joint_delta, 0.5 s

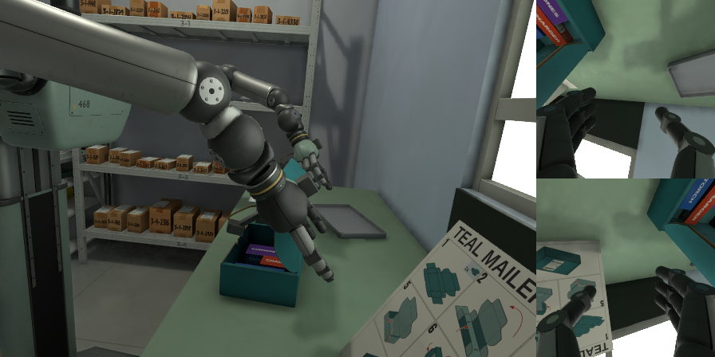R joints 100 53 -111 96 -37 -2 28, 698 -225 982, 53 36 -77, -32 92 21, 85, tips 0 -52 145, 23 50 147, 0 50 147, -23 50 146. L joints 101 54 -113 97 -35 -1 28, 696 230 986, 54 -37 -76, 33 92 -21, 85, tips 0 53 145, 23 -50 147, 0 -50 147, -23 -50 146. Torso joints 743. Base. Camera 695 -742 1218, -16 96 -23, 98 18 7

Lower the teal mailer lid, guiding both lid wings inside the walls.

R499501500502501497500501t500500500i500500500m500500500r500500500 L497501502502500496500501t500500500i500500500m500500500r500500500 B500500500
